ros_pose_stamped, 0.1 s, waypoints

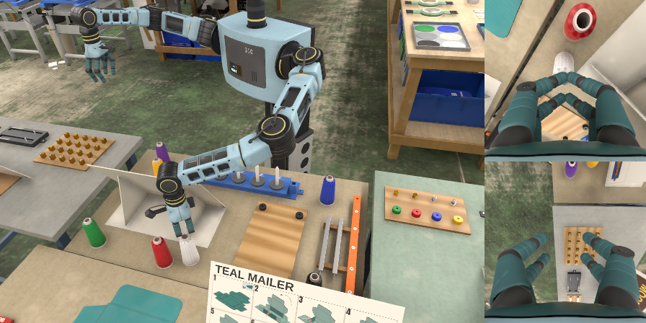R 435 -481 410, 0 0 -100, 86 51 0, 49, tips 19 -33 131, 19 33 131, -19 33 131, -19 -33 131. L 572 177 146, 1 0 -100, -37 -93 0, 0, tips 18 9 128, 19 -3 127, -19 -6 127, -19 6 127. Base. Camera 853 831 968, -49 -59 -64, -73 68 -7
right_pose: {position: {x: 0.4352, y: -0.4806, z: 0.4096}, orientation: {x: 0.495, y: 0.869, z: 0.000, w: 0.000}}
right_gripper: {position: 0.0492}
right_thumb: {thumb_x: 0.0186, thumb_y: -0.0326, thumb_z: 0.1308}
right_index: {index_x: 0.0186, index_y: 0.0328, index_z: 0.1310}
right_middle: {middle_x: -0.0186, middle_y: 0.0328, middle_z: 0.1310}
right_ring: {ring_x: -0.0186, ring_y: -0.0328, ring_z: 0.1310}
left_pose: {position: {x: 0.5717, y: 0.1771, z: 0.1457}, orientation: {x: -0.982, y: 0.188, z: -0.003, w: 0.002}}
left_gripper: {position: 0.0000}
left_thumb: {thumb_x: 0.0184, thumb_y: 0.0086, thumb_z: 0.1283}
left_index: {index_x: 0.0186, index_y: -0.0033, index_z: 0.1270}
left_middle: {middle_x: -0.0186, middle_y: -0.0059, middle_z: 0.1266}
left_ring: {ring_x: -0.0186, ring_y: 0.0062, ring_z: 0.1272}
base: {forward: 0.0000, left: 0.0000, turn_left: 0.000}

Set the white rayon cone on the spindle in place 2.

right_pose: {position: {x: 0.4352, y: -0.4801, z: 0.4099}, orientation: {x: 0.492, y: 0.871, z: 0.000, w: -0.002}}
right_gripper: {position: 0.0495}
right_thumb: {thumb_x: 0.0186, thumb_y: -0.0328, thumb_z: 0.1308}
right_index: {index_x: 0.0186, index_y: 0.0332, index_z: 0.1311}
right_middle: {middle_x: -0.0186, middle_y: 0.0332, middle_z: 0.1311}
right_ring: {ring_x: -0.0186, ring_y: -0.0331, ring_z: 0.1311}
left_pose: {position: {x: 0.5711, y: 0.1772, z: 0.1458}, orientation: {x: -0.981, y: 0.194, z: -0.002, w: 0.001}}
left_gripper: {position: 0.0031}
left_thumb: {thumb_x: 0.0184, thumb_y: 0.0111, thumb_z: 0.1311}
left_index: {index_x: 0.0186, index_y: -0.0087, index_z: 0.1311}
left_middle: {middle_x: -0.0186, middle_y: -0.0112, middle_z: 0.1315}
left_ring: {ring_x: -0.0186, ring_y: 0.0105, ring_z: 0.1312}
base: {forward: -0.0001, left: -0.0002, turn_left: -0.001}
